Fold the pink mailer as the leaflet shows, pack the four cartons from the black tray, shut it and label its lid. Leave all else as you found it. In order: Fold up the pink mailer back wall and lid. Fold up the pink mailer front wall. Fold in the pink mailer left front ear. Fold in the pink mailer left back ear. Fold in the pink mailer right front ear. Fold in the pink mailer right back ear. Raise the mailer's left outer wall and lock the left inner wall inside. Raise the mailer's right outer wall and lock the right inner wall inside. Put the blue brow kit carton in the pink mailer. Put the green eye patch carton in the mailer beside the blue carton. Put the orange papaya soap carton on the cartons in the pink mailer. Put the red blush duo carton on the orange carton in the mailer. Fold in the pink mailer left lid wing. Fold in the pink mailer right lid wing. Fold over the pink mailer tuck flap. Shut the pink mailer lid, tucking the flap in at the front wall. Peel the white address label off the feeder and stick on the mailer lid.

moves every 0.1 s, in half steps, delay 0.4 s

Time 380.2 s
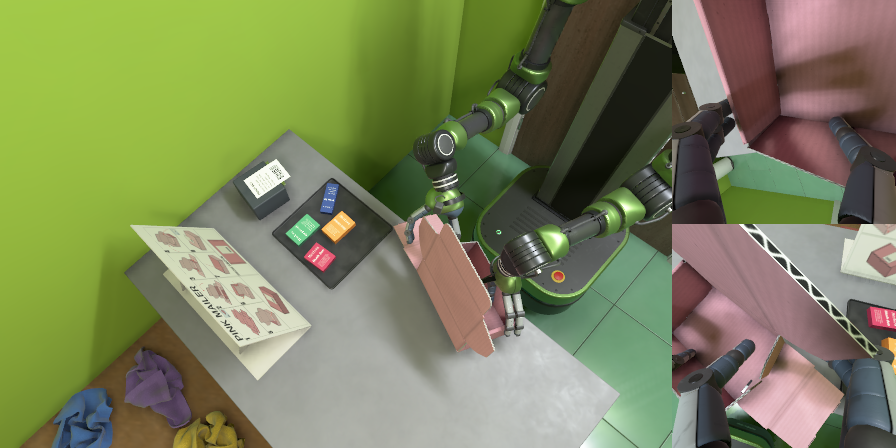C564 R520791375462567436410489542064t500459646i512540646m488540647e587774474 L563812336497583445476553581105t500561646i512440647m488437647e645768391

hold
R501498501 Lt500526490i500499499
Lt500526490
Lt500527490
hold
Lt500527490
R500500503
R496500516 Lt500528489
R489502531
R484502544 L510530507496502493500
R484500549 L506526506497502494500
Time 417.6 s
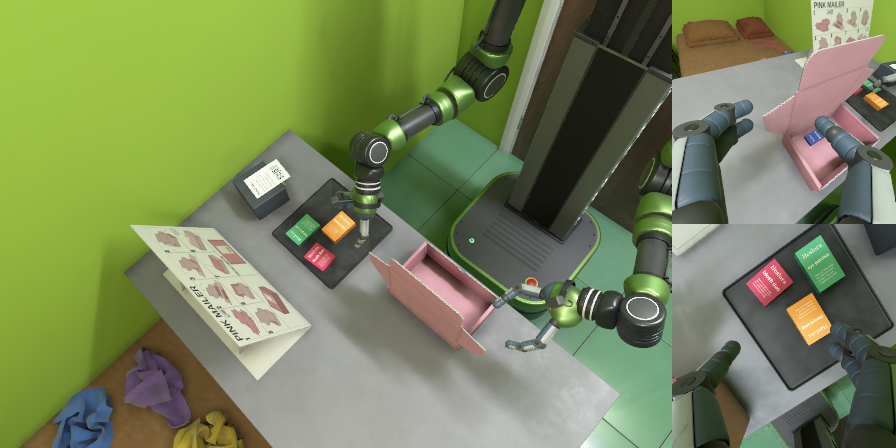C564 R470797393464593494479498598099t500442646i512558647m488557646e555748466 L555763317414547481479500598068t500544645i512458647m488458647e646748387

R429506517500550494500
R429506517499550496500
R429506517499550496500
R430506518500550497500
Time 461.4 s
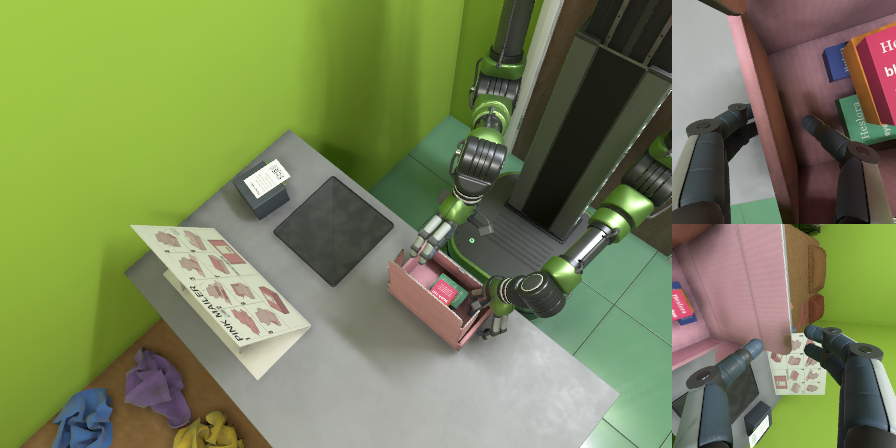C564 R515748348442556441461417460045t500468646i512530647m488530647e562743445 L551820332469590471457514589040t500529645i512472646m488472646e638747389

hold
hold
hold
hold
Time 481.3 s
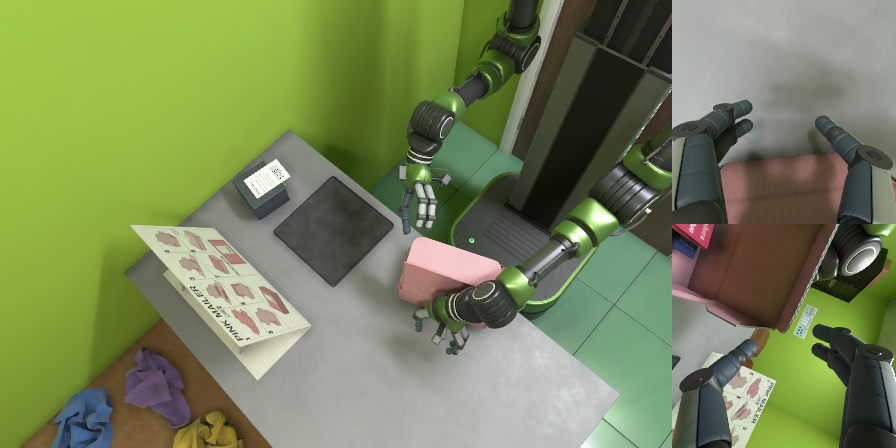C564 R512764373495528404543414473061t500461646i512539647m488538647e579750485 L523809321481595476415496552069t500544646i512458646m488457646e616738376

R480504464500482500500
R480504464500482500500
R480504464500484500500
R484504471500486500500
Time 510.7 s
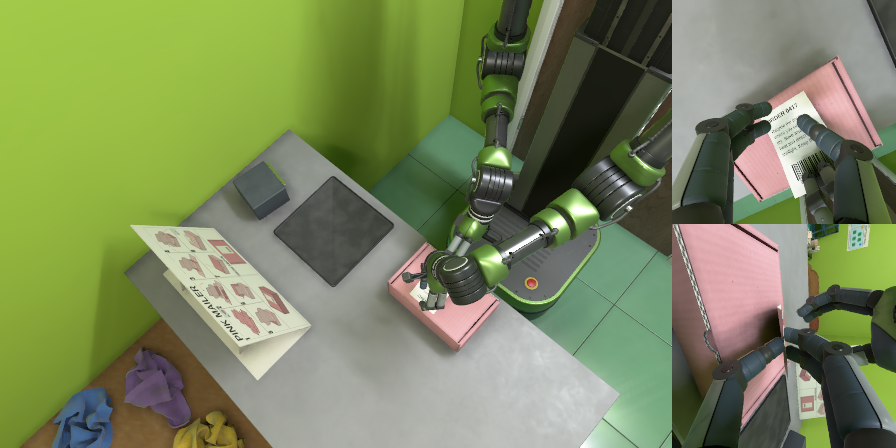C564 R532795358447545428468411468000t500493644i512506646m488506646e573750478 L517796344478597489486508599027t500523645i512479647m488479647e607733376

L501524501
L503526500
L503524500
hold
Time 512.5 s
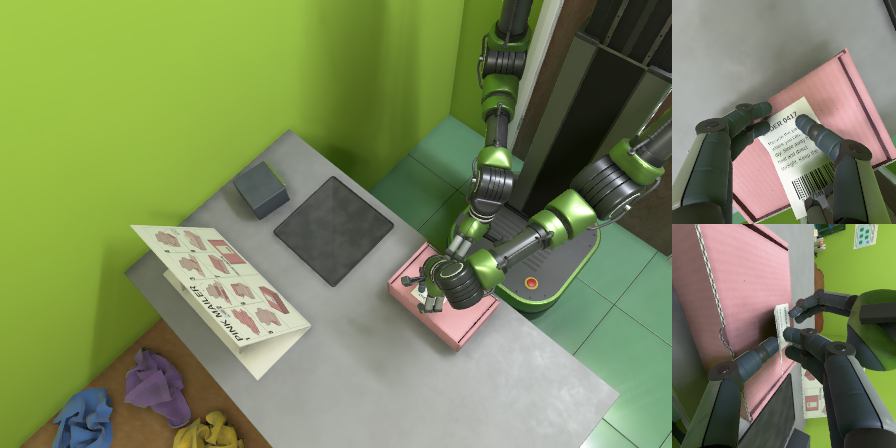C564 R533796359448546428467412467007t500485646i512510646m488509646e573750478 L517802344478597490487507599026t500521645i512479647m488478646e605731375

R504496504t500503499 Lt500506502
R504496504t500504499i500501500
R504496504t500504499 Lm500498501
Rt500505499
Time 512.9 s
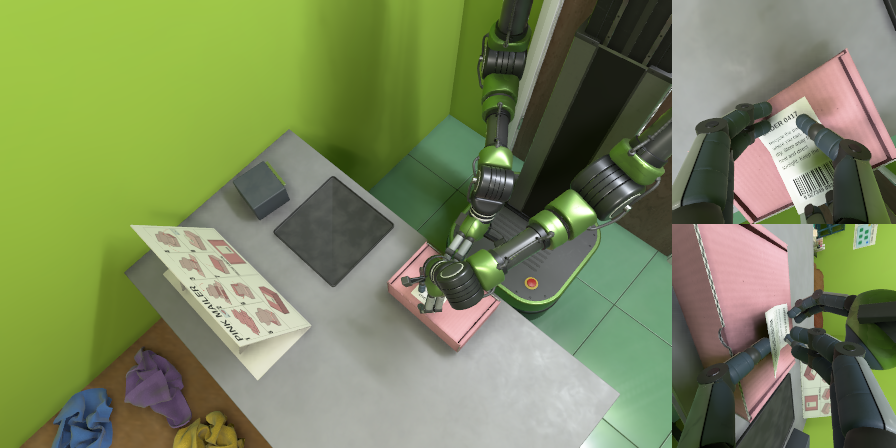C564 R534796359448546428467411467020t500478645i512515646m488515646e573750478 L517802344478597490487507599026t500522646i512479647m488479647e605731375

hold
R504496504t500505499
hold
Lt500506501m500497500
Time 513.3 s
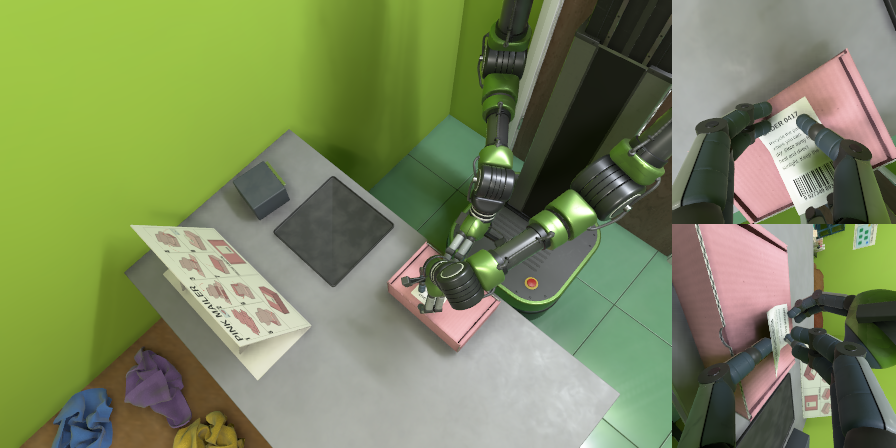C564 R534796360448546428467411467019t500480646i512516646m488516646e573750478 L517802344478597490487507599026t500522646i512479647m488479647e605731375

hold
R503498503
R503498503 Lt500507502m500497501
hold
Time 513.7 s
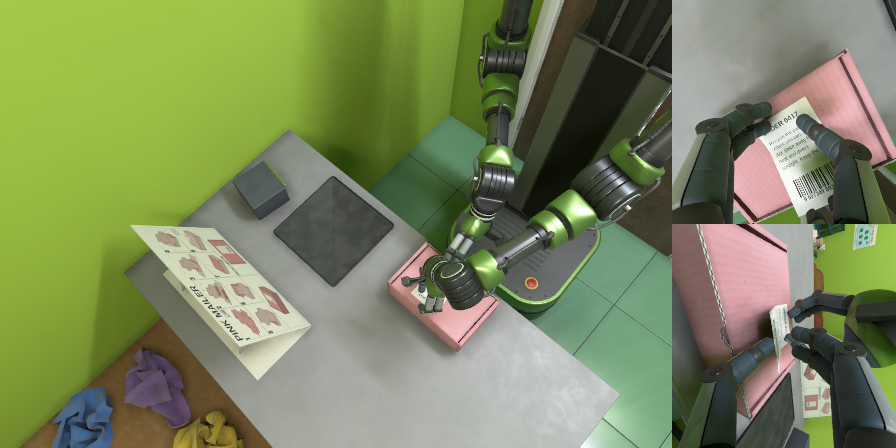C564 R534796360448546428467412467016t500482646i512516646m488516646e573750479 L517802344478597490487507599027t500522646i512479647m488479647e605731375

R503496503
Lt500507503m500496502
R503498503
R503498503
hold
Lt500508503
hold
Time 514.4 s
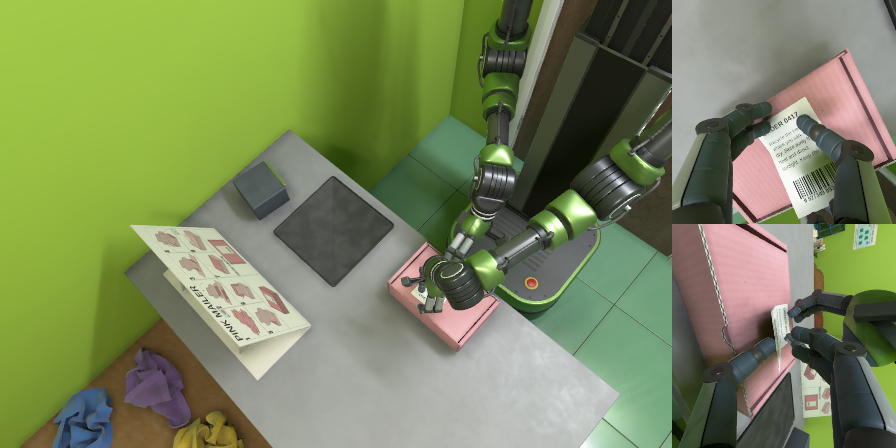C564 R534795360448546428467412467016t500483646i512516646m488516646e573750479 L517802344478597490487507599027t500523645i512479647m488479646e605731375

hold
R503498503 Lm500495502
Rt500501498
R503498503 Lt500509503
Rt500499500
hold
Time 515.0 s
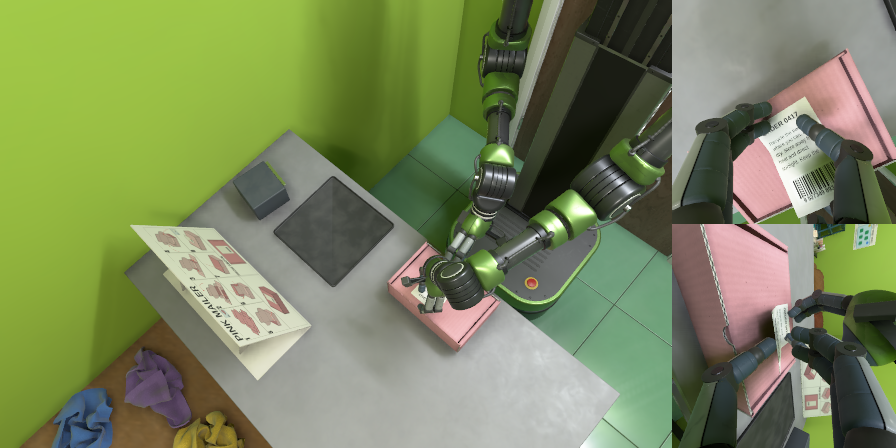C564 R535795361448546428467412467016t500483645i512516646m488516646e573750479 L517802344478597490487507599027t500522645i512479647m488479646e605731375

Lm500495502
Rt500500501
Lt500510503
hold
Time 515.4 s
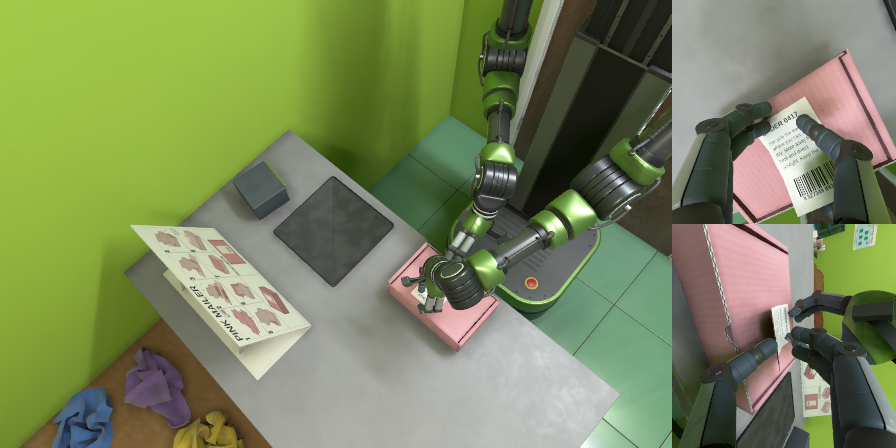C564 R535795361448546428467412467015t500483644i512516646m488516646e573750480 L517802344477597490487507599027t500522645i512479647m488478646e605731375

Lm500494502
hold
hold
hold
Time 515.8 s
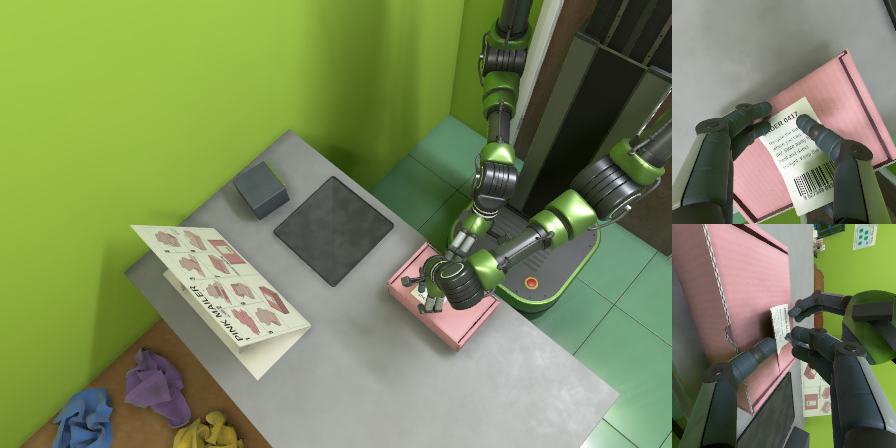C564 R535795361448546428467412467016t500483645i512516646m488516646e573750480 L517802344477597490487507599027t500522645i512479647m488479646e605731375

Lt500511503
R497502497
hold
hold
Lm500493503
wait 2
R508502509 Lt500511503m500492502
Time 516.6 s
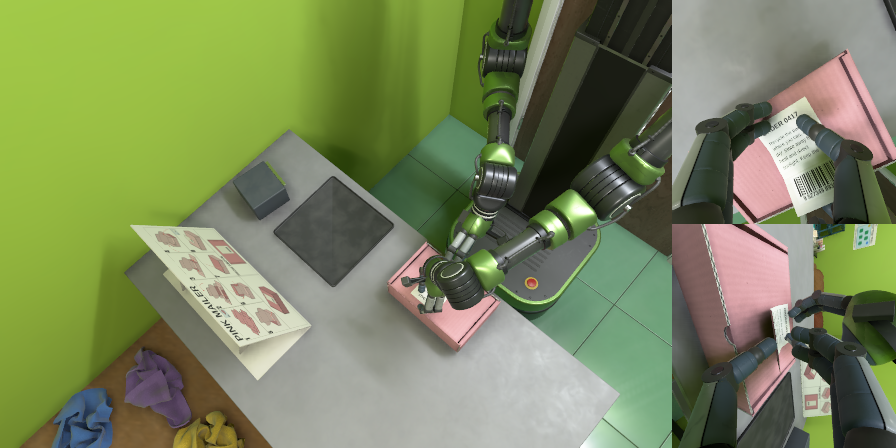C564 R535795361448546428467412467016t500483645i512516646m488516646e573750479 L517802344477597490487507599027t500522645i512479647m488479646e605731375

R519504521t500499500i500501500m500502500
R537502540
R549502553t500498500i500502500 Lt500512503
R554514559501502501500 Lm500492502
R549532556501504504500
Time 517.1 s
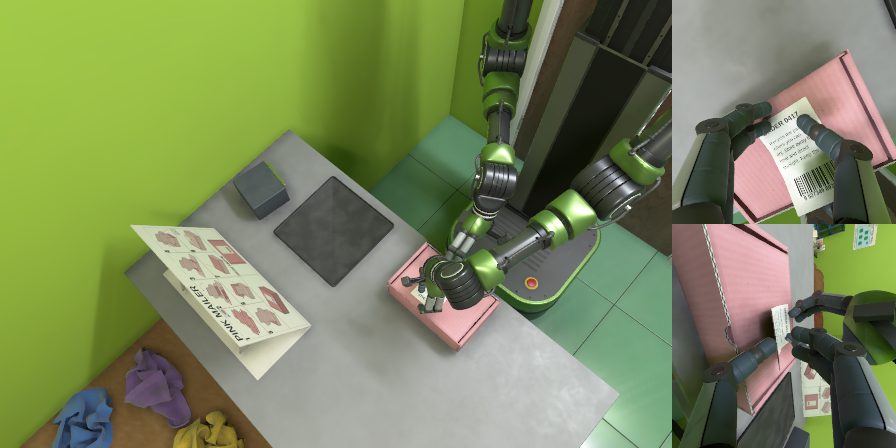C564 R537796362448546428467412467016t500483645i512516646m488516646e573750481 L517802344478597490487508599027t500523645i512479647m488479647e605731375

R531560539501506507500 Lm500492502
R509582522501506507500 Lm500492502
R493594507502508509500
R485590498502508509500
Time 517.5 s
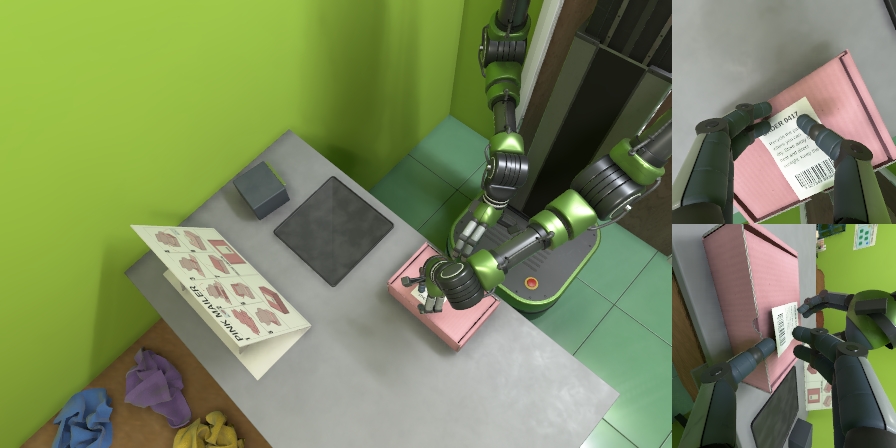C564 R544797370447546429467411467019t500481645i512518646m488517646e573749490 L517802344477597489487508599027t500523645i512479647m488478647e605731375

R479566489
R477540484
R481516482
hold
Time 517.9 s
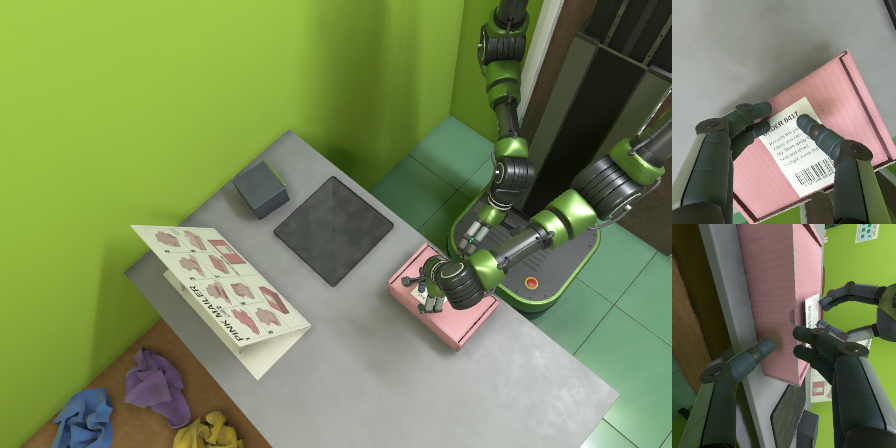C564 R545811373441544432470410468019t500481645i512518646m488517646e573749489 L517802344477597489487508599027t500523645i512479647m488478647e605731375

Lm500492501
hold
Lm500493501
Lt500513503
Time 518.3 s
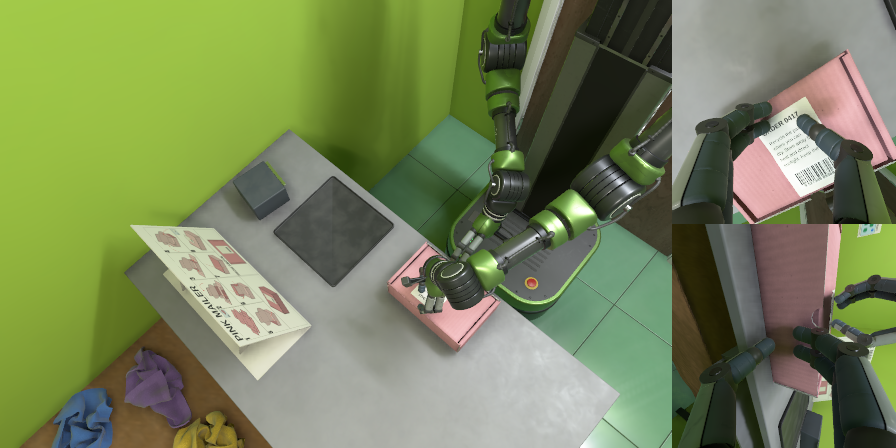C564 R542816371440543433471410468019t500481645i512518646m488517646e573750484 L517802344477597490487508599027t500523645i512479647m488478647e605731375

L508522506m500497501
Rm500501501 L515520513
L522520521m500498501
L530520529m500499501
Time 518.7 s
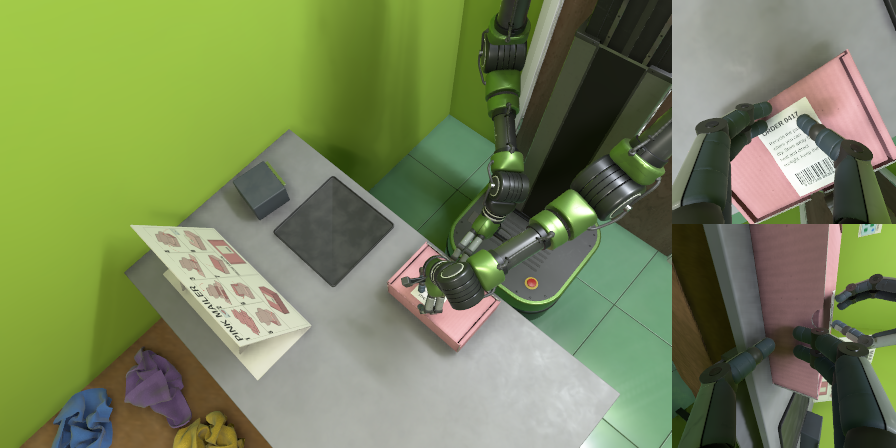C564 R542816370440544433471410467019t500481645i512518646m488517646e573750484 L517802344477597490487507599029t500523645i512479647m488474647e605731375

Rm500502501 L535520535m500501501
Rm500503501 L541520538m500503500
L541520538m500504500
Rm500504501 L542522540t500511502m500504499
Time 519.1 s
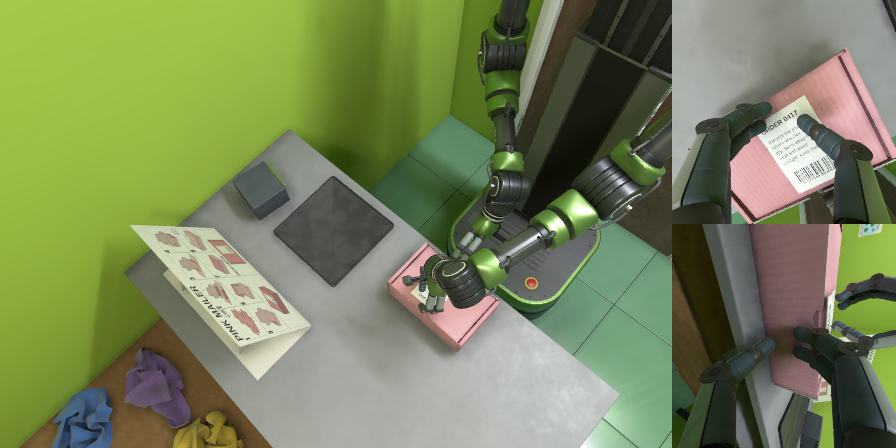C564 R541816370440544433471410467019t500481645i512518646m488516646e573750484 L518802345477597489486508599031t500524646i512479647m488472648e608733377

L541522538t500510502m500503499
Rm500505502 L540520537m500503499
L540520537t500509502
Rm500506502 L540520537t500508502
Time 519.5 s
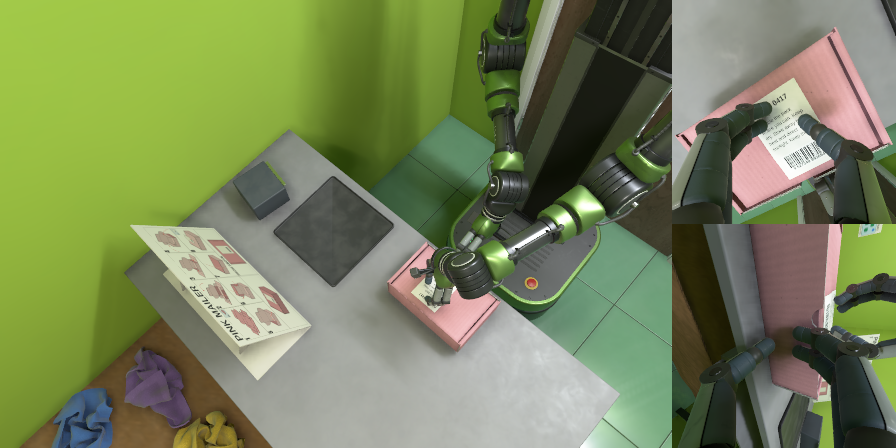C564 R541816370440544433471410467019t500481645i512518646m488516646e573750485 L523802350477597489486508599031t500525646i512479647m488475648e614738381

L537520534
L531522528
Rm500507502 L523524519t500507502
hold
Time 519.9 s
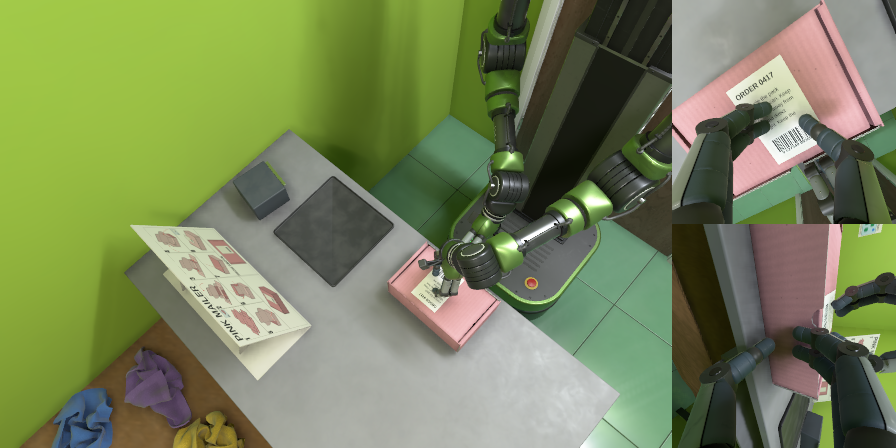C564 R542816371440544433471410467019t500481645i512518646m488516646e573750485 L528802355476597489486507599030t500525646i512479647m488478647e619741385

L514522509
Rm500508502 Lt500507502
hold
Lt500506501
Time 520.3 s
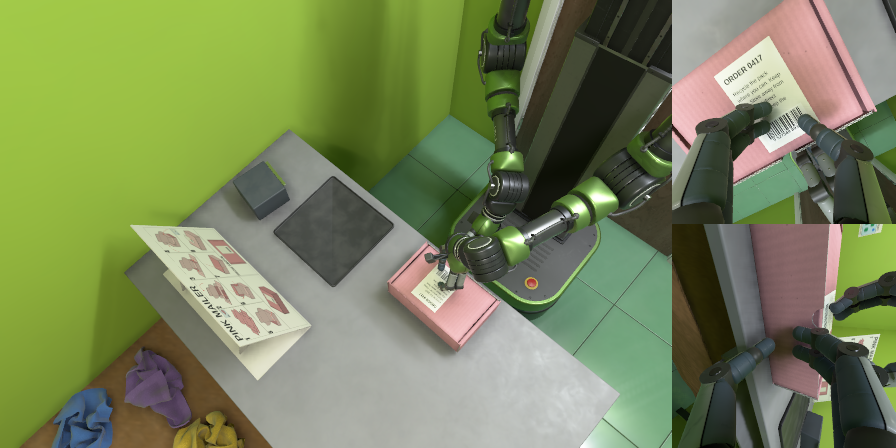C564 R542816371440544433471410467019t500481645i512518646m488516646e573750484 L530803358476597490486507599029t500524646i512479647m488478647e622743387

hold
Lt500505501
hold
Rm500508502 Lt500504502
Lm500499500
Lt500503502
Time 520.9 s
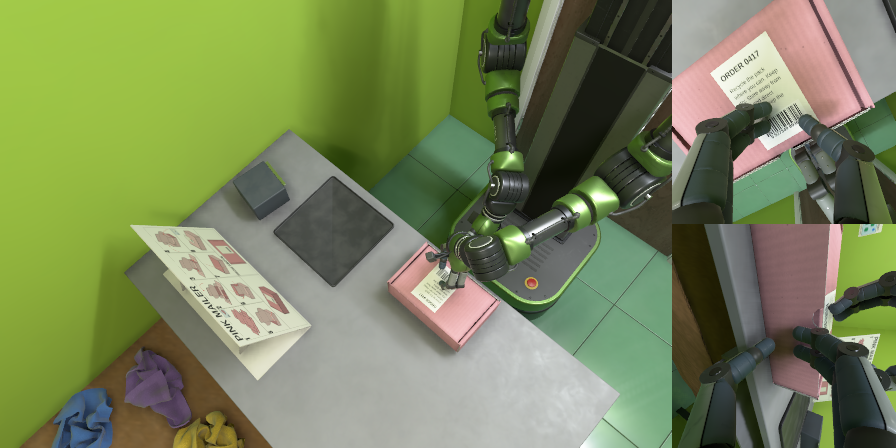C564 R542816371440544433471410467019t500481645i512518646m488517646e573750484 L531803359477597490486507599030t500525645i512479647m488478646e622743387

hold
Lt500505502i500498500m500498500
R508498509 L510504502t500506502i500497500m500497501
R524498526m500508503 L513478499t500505502i500498500m500498501
R532492549 L529456487497492503500t500508501i500497499m500497500
R525480572m500498500 L552440465495482513500t500504501i500500499m500501500
R505464588m500494498 L579438446495472521500t500501499i500496500m500497500
R481450594m500493498 L597448434496466525500t500497499i500498501m500499500
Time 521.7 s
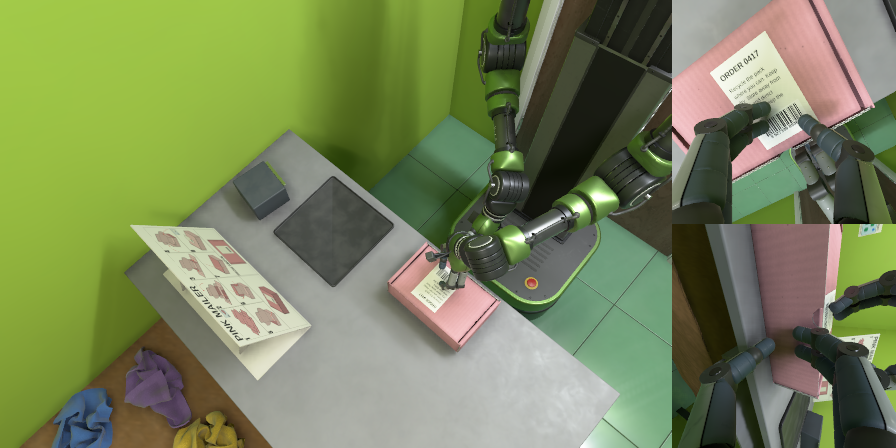C564 R543816372440544433471410467022t500481645i512518646m488523648e573750486 L532802358478597490486507599034t500527647i512476647m488475647e623743387

R464442593 L605454428496464528500t500499499i500496501m500496500
R452438593m500498499 L606460424496462531500t500498499i500499500m500499500
R450436593 L606462421496462531500t500502500i500497500m500497500
R450436593 L606464421496462531500t500502500
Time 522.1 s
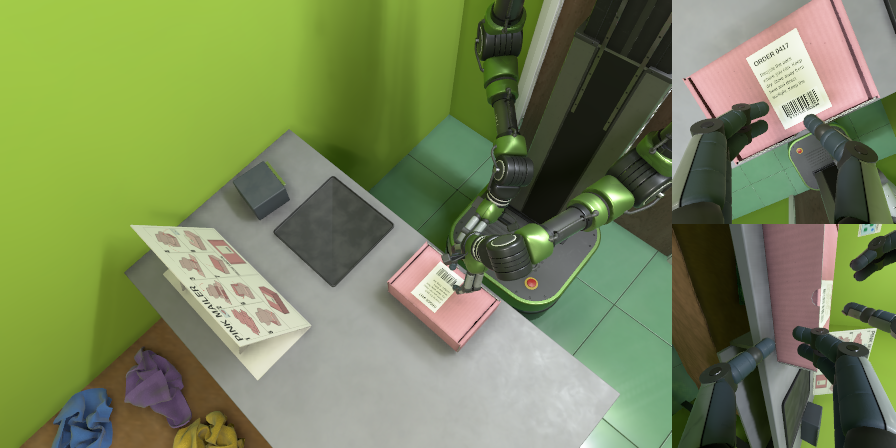C564 R544811384440544433471410467021t500481645i512518646m488520647e572748499 L541793351471594485473507596039t500530647i512474647m488474647e634747390

R462448576 L587470438496468525500t500502500
R477468549 L555480463
hold
hold
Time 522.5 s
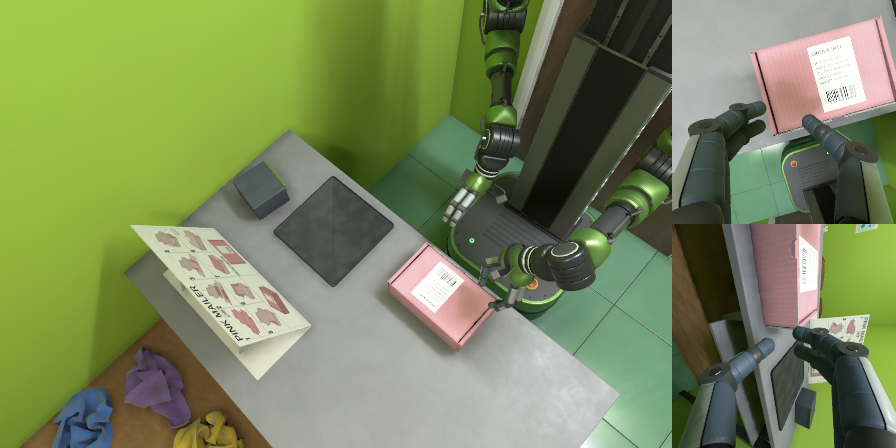C564 R536801399441544433471410467020t500481645i512518646m488518647e579743514 L558787338459588476453502588041t500530646i512471647m488471647e648750398

hold
hold
hold
R501498501
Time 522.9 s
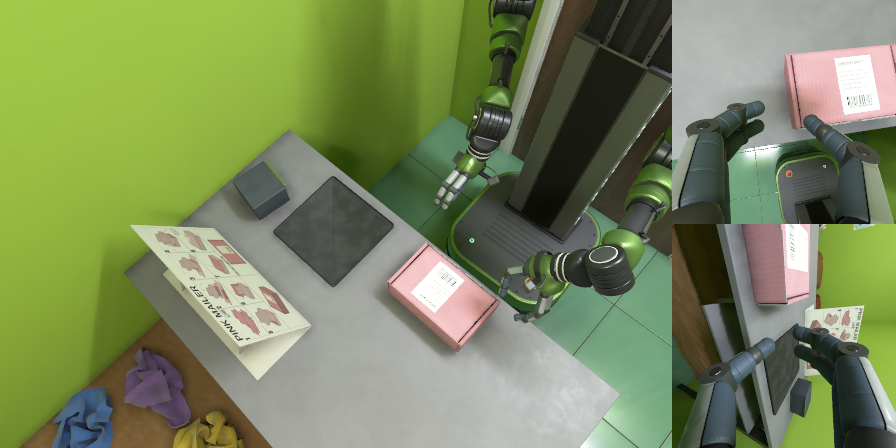C564 R533797405440544433471410467020t500481645i512518646m488518646e583740518 L565784333455585471445500584043t500531646i512471647m488471647e652750401

R503498503
R503498503
hold
hold
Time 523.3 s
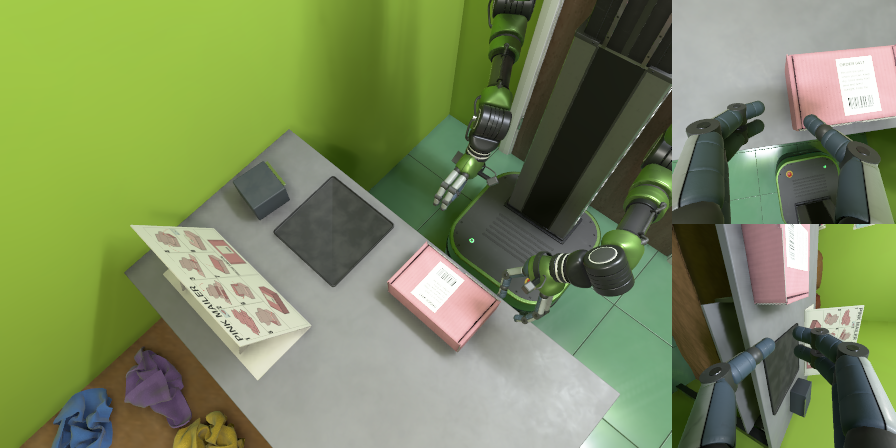C564 R533797405440544433471410467020t500481645i512518646m488518646e583740518 L565784333455585471445500584043t500531646i512471647m488471647e652750401

hold
hold
hold
hold
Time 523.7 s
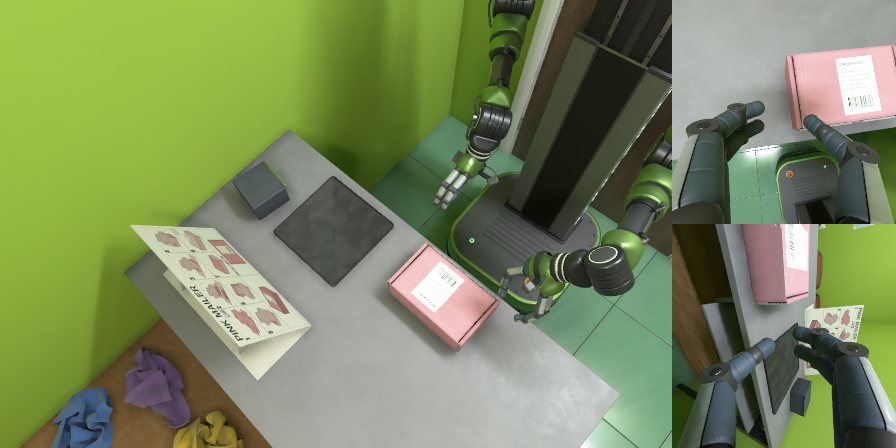C564 R533797405440544433471410467020t500481645i512518646m488518646e583740519 L565784333456585471445500584043t500531646i512471647m488471647e652750401

hold
hold
hold
hold
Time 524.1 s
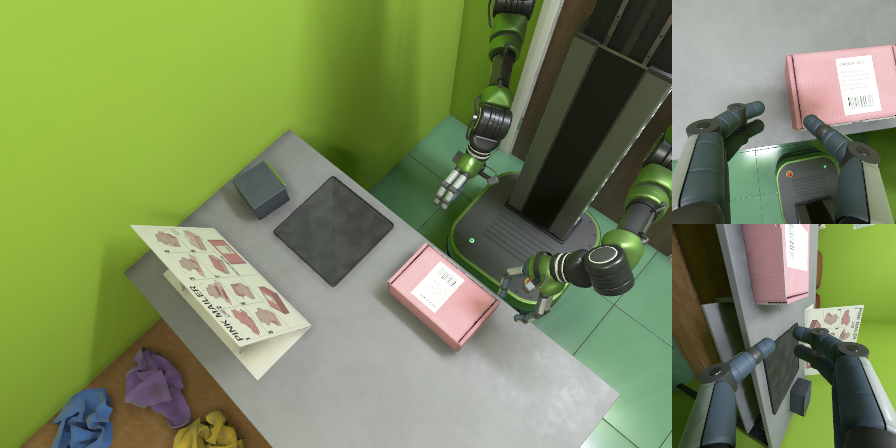C564 R533797405440544433471410467020t500481645i512518646m488518646e583740519 L565784333456585471445500584043t500531646i512471647m488471647e652750401

hold
hold
hold
hold
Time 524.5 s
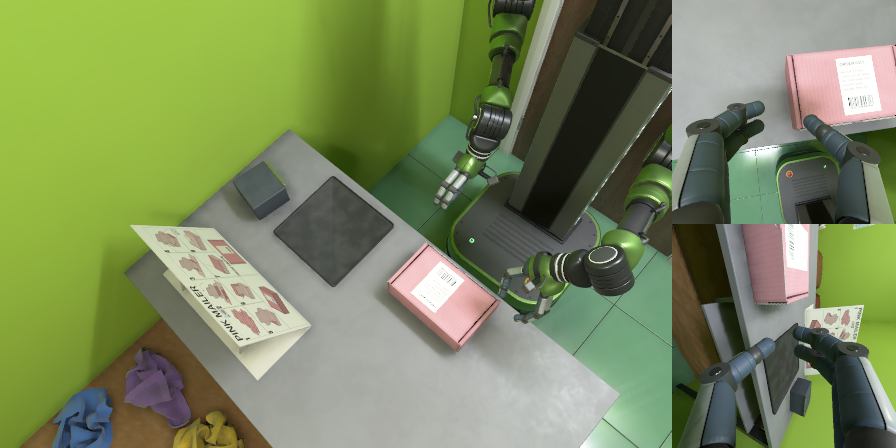C564 R533797405440544433471410467020t500481645i512518646m488518646e583740519 L565784333456585471445500584043t500531646i512471647m488471647e652750401

done
